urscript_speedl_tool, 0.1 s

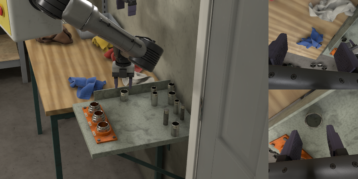R -40 969 1730, 0 100 0, 100 0 -3, 50. L -32 728 2024, 0 100 0, 51 0 -86, 94. Camera 1057, 0 50 87, 100 -1 0

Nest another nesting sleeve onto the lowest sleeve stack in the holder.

speedl(in_tool([0.007, 0.002, 0.006, 0.00, 0.00, 0.00]), a=5) # right
rq_move(119) # right
speedl(in_tool([0.000, 0.000, 0.000, 0.00, 0.00, 0.00]), a=5) # left
rq_move(0) # left
